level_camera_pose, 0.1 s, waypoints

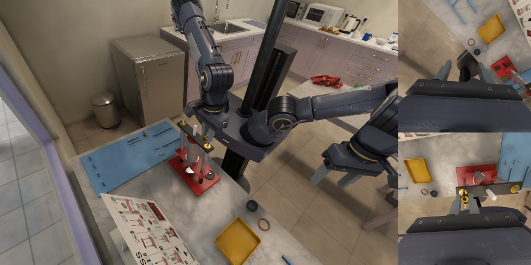R 70 444 438, 0 100 0, -65 0 76, 17. L 392 397 253, 0 100 0, -99 0 12, 63. Base. Camera 762, 7 70 72, 100 -9 0
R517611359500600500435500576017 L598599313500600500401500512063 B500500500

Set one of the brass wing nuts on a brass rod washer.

R519613359500600500435500576011 B501500499
